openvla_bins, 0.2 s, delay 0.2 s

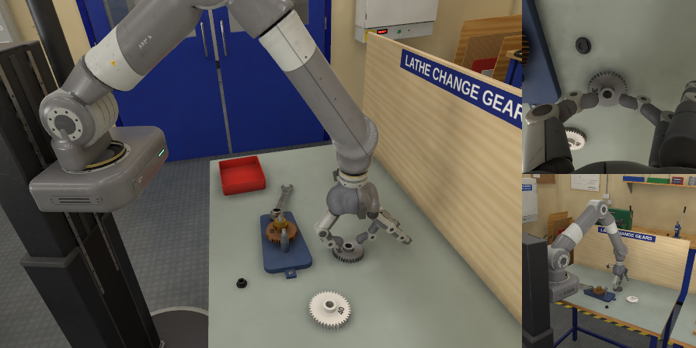R 213 165 839, 9 86 51, 99 -14 6, 32, tips 0 -29 158, 30 125 157, 0 26 160, -30 124 157. Base. Camera 619, -9 -86 -51

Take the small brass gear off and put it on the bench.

120 105 116 128 127 129 54 128 128 128 128 128 128 128 128 128 128 128 128 128 128 128
